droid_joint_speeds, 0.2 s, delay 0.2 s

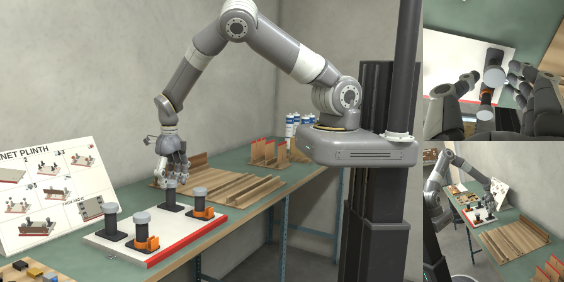R joints -17 53 -43 103 34 52 54, 582 -154 113, -1 -3 -100, -47 -88 3, 58, tips 0 -42 176, 30 39 178, 0 40 178, -30 39 178. Torso joints 918. Base. Camera 512 1193 535, -5 -98 -20, -100 5 1

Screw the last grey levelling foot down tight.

[0.47, -0.24, 0.60, 0.06, -0.48, -0.35, -1.72, 0.62, 0.000, 0.000, 0.000, 0.000, 0.000, 0.000, 0.000, 0.000, 0.000, 0.000, 0.000, 0.000, 0.000, 0.000, 0.000, 0.00]
